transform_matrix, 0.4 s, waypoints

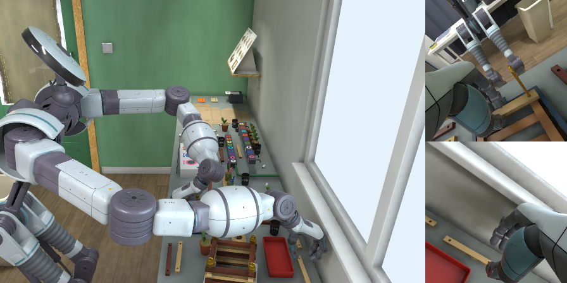R 980 -349 124, 1 0 -100, 100 0 1, 34, tips 21 31 153, 33 85 154, 9 85 154. L 564 -9 41, 1 -2 -100, 100 2 1, 10, tips 22 -41 153, 34 -71 155, 8 -72 154. Base. Camera 594 -1276 976, 6 90 -42, 100 -5 3
right matrix: -0.001 1.000 0.006 0.980 1.000 0.001 0.000 -0.349 0.000 0.006 -1.000 0.124; gripper: 0.034; thumb: 0.021 0.031 0.153; index: 0.033 0.085 0.154; middle: 0.009 0.085 0.154
left matrix: -0.016 1.000 0.013 0.564 1.000 0.016 -0.017 -0.009 -0.017 0.012 -1.000 0.041; gripper: 0.010; thumb: 0.022 -0.041 0.153; index: 0.034 -0.071 0.155; middle: 0.008 -0.072 0.154
base: 0.000 0.000 0.000

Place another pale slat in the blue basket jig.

right matrix: 0.003 1.000 0.001 1.004 1.000 -0.003 0.002 -0.348 0.002 0.001 -1.000 0.020; thumb: 0.021 0.030 0.153
left matrix: -0.016 1.000 0.010 0.565 1.000 0.016 -0.018 -0.009 -0.018 0.010 -1.000 0.039; gripper: 0.000; thumb: 0.025 -0.064 0.145; index: 0.032 -0.060 0.151; middle: 0.008 -0.063 0.150
